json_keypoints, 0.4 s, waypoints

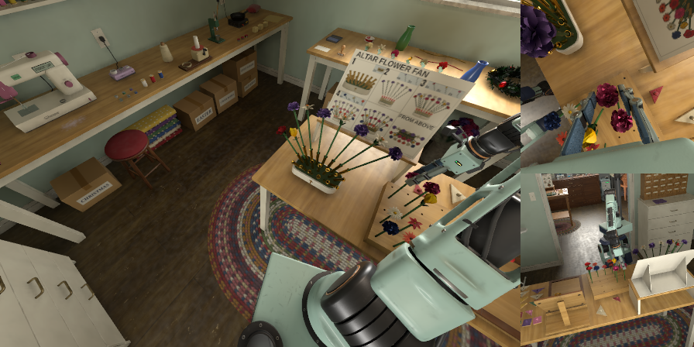R 529 -258 209, 8 23 -97, 86 -51 -4, 50. Base. Camera -11 157 787, 54 18 -83, 32 -95 0
{"arm": {"points": [519.2, -284.7, 325.3, 499.3, -239.6, 210.4, 559.4, -275.5, 207.3]}, "base": [0.0, 0.0, 0.000]}

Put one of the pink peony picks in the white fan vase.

{"arm": {"points": [510.7, -279.2, 414.4, 495.4, -236.3, 298.9, 548.5, -270.6, 296.5]}}
